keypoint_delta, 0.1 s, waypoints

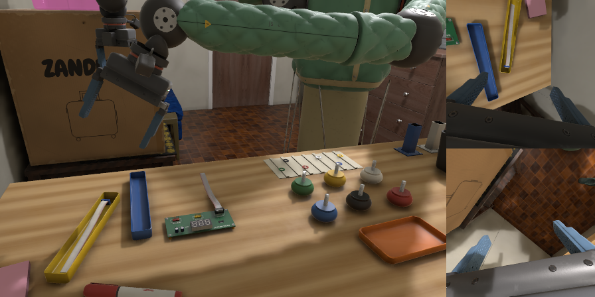R -317 187 992, 0 100 0, 95 0 -32, 110. L -195 207 549, -47 87 -18, -88 -46 10, 110. Camera 1216, 1 41 91, 100 -2 0

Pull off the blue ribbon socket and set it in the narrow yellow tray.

done
